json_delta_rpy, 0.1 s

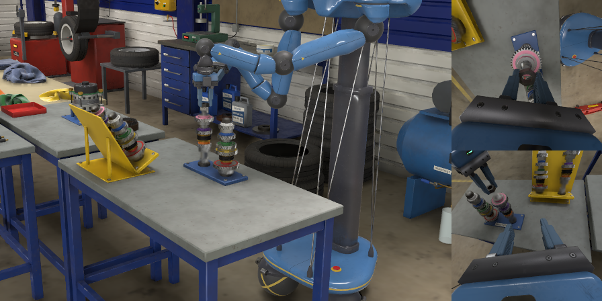R 428 -366 332, 77 24 -59, 30 -95 0, 55. L 600 -177 285, 0 0 -100, -90 43 0, 31. Base. Camera 2038 1685 815, -61 -73 -30, -77 64 1

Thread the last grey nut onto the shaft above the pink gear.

{"left": {"position": {"x": 0.1, "y": -1.3, "z": -2.0}, "rotation": {"roll": 0.0, "pitch": 0.0, "yaw": -0.2}, "grip": 0.00}}
